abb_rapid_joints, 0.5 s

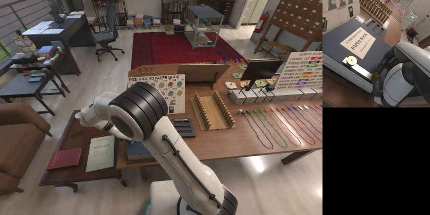R joints -50 35 98 -52 92 123, 447 305 77, 1 0 -100, 4 -100 0, 7, tips 19 46 154, 25 84 156, 9 63 90, -14 60 80, -31 60 73. Torso joints 504. Base. Camera 20 152 802, 68 -5 -73, -8 -100 0
MoveAbsJ [-50.5,35.5,97.7,-51.7,91.9,122.9], vmax, fine, tool0;
g_MoveTo 6.5;
Set_thumb [18.9,45.8,154.0];
Set_index [25.5,83.7,155.6];
Set_middle [9.3,63.4,89.9];
Set_ring [-14.2,59.7,80.2];
Set_little [-30.9,59.6,72.8];
Set_torso [503.9];
Set_base [0.0,0.0,0.0];

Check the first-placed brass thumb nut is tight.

MoveAbsJ [-45.7,41.6,86.9,-44.8,105.2,131.0], vmax, fine, tool0;
g_MoveTo 0.0;
Set_thumb [29.0,63.8,146.1];
Set_index [28.6,68.9,147.7];
Set_middle [9.3,63.7,89.8];
Set_ring [-14.2,61.7,79.2];
Set_little [-30.4,59.6,72.5];
Set_base [0.1,0.0,0.0];
